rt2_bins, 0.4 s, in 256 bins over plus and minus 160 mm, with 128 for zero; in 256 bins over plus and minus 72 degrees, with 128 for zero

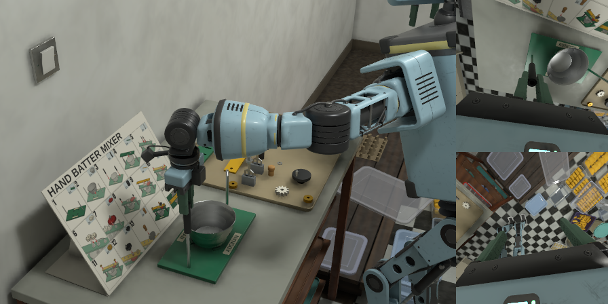R 383 -347 346, 0 0 -100, 0 -100 0, 110. L 196 805 206, -1 0 -100, 47 -88 -1, 17. Base. Camera -730 1453 1067, 65 -54 -53, -64 -77 1

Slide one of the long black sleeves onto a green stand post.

0 128 128 128 128 128 128 0 127 128 84 128 128 128 233 128 128 128
